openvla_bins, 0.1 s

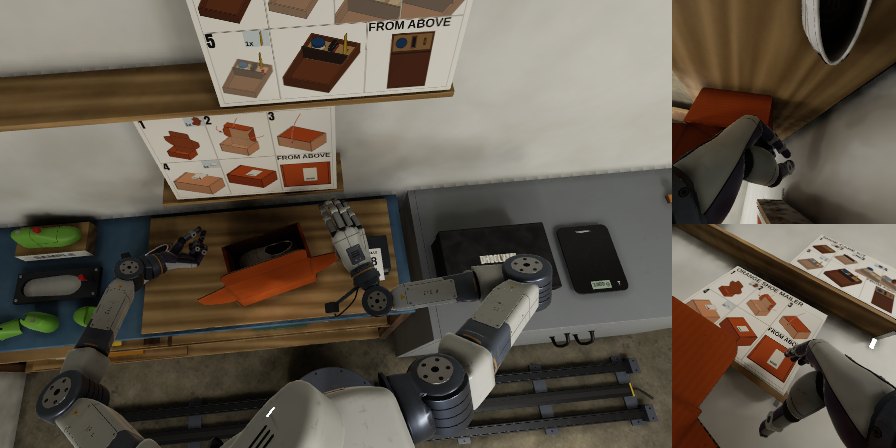R -15 3 991, -37 -51 78, -23 -76 -61, 96, tips 15 -12 123, 21 106 124, 4 106 125, -13 107 122, -28 104 102. L -397 26 1170, 52 -81 28, -43 -53 -73, 0, tips 15 -37 124, 16 -56 126, 6 -43 74, -10 -40 66, -21 -40 60. Base. Camera 1236, 0 -37 -93

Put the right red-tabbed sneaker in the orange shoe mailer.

128 128 128 128 128 128 255 128 128 128 128 128 128 128 128 128 128 128 128 128 128 128 120 137 130 123 111 145 0 128 128 128 128 128 128 128 128 128 128 128 128 128 128 128 128 128 128
